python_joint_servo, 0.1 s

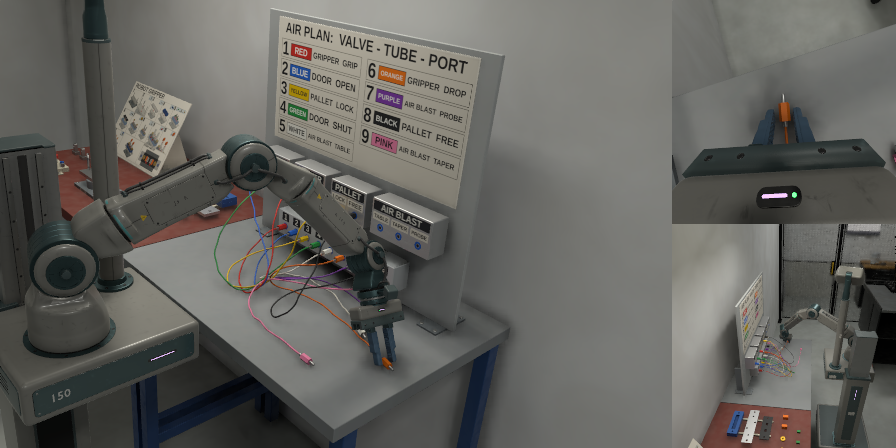R joints -73 59 -7 77 -36 45 109, 395 544 865, 49 -12 -86, -23 -97 0, 26. Torso joints 574. Base. Camera 1134 -387 1686, -65 65 -40, 68 73 8
arm.servo_j([-1.268, 1.037, -0.121, 1.351, -0.621, 0.787, 1.897])
arm.gripper.move(0.026)
torso.move(0.574)
base.move(0.000, 0.000, 0.000)

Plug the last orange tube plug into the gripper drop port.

arm.servo_j([-1.268, 1.041, -0.122, 1.349, -0.621, 0.786, 1.898])
arm.gripper.move(0.000)
